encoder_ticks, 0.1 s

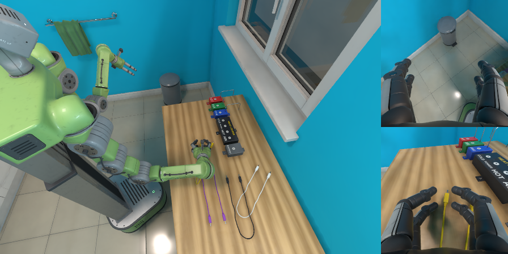R joints 41 2 12 90 104 -123 53, 506 -279 39, 53 68 -50, 78 -62 0, 28, tips 18 -22 147, 18 22 147, -18 22 147, -18 -22 147. L joints 38 -16 62 86 42 -121 112, 470 503 178, 45 36 -82, 37 -91 -19, 126, tips 18 74 147, 18 -74 147, -18 -74 147, -18 74 147. Torso joints 616. Base. Camera 136 -668 924, 37 47 -80, 76 -65 -3
2515,2068,2183,3072,3229,647,2656,28,18,-22,147,18,22,147,-18,22,147,-18,-22,147,2482,1870,2759,3030,2521,670,3326,126,18,74,147,18,-74,147,-18,-74,147,-18,74,147,616,0,0,2048

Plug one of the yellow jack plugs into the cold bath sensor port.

2507,2068,2167,3062,3204,690,2610,23,18,-20,146,18,19,146,-18,19,146,-18,-18,146,2483,1870,2759,3031,2521,671,3326,126,18,74,147,18,-74,147,-18,-74,147,-18,74,147,616,0,0,2048
